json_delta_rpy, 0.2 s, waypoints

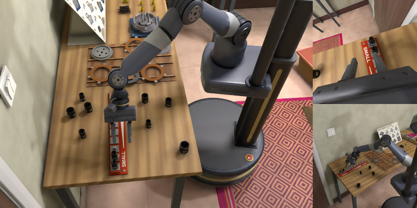R 465 540 87, -13 63 -77, 98 22 1, 44. Base. Camera 280 1109 1045, 7 -61 -79, -99 -12 1

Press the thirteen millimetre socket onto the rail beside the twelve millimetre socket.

{"arm": {"position": {"x": -24.8, "y": -40.9, "z": -0.3}, "rotation": {"roll": -0.1, "pitch": 0.0, "yaw": -5.0}}, "base": {"forward": -0.2, "left": 0.0, "turn_left": 0.0}}
